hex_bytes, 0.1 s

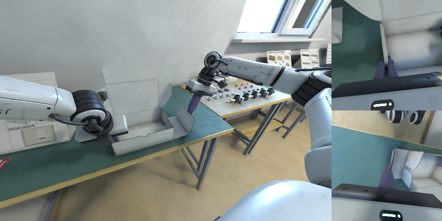R 116 323 458, -29 95 -7, -89 -30 -35, 0. L -207 354 307, -16 89 43, 94 0 35, 9. Base. Head -32 33. Camera 384, 0 55 84, 100 0 0

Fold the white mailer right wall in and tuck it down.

80783283B71C7C57E4FFF800800800800800800FFF800800800800800
